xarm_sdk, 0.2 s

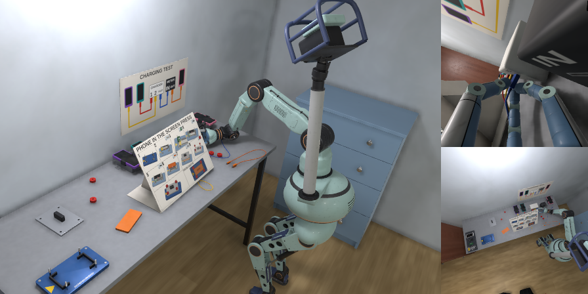R 598 106 46, 52 85 -7, -13 0 -99, 9, tips 0 -16 147, 4 8 144, -11 7 146. Base. Camera -390 1551 1072, 41 -75 -51, -84 -54 11
arm.set_servo_cartesian([598.0, 106.3, 45.9, -94.2, 6.5, -31.7])
arm.set_gripper_position(54)
arm.move_thumb(0.0, -16.0, 147.1)
arm.move_index(3.6, 7.6, 143.6)
arm.move_middle(-11.1, 6.8, 146.1)
base.move(0.0, 0.0, 0.0)

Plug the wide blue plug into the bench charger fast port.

arm.set_servo_cartesian([589.5, 96.5, 47.9, -94.2, 6.5, -31.7])
arm.set_gripper_position(84)
arm.move_thumb(0.0, -20.0, 147.1)
arm.move_index(9.6, 9.6, 143.6)
arm.move_middle(-16.1, 8.8, 146.1)
base.move(-0.2, 0.0, 0.0)
